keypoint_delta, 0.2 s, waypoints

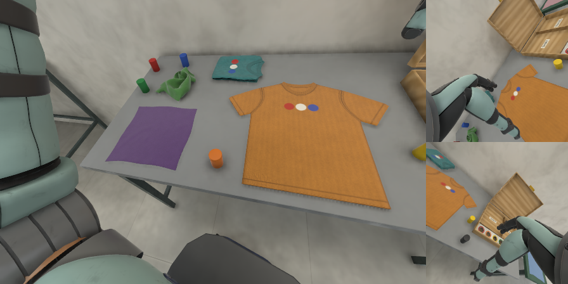R 457 86 -59, 0 100 0, 45 0 89, 81, tips 13 -10 103, 18 89 104, 3 90 105. L 185 77 200, -1 100 0, -45 0 -89, 81, tips 13 10 103, 18 -89 104, 3 -90 105. Base. Head 28 42. Camera 432, -11 82 56, 99 13 0

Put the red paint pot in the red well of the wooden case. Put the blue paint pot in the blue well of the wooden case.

R497499502500500499500501499 L497500502500500500500501500 B501523507
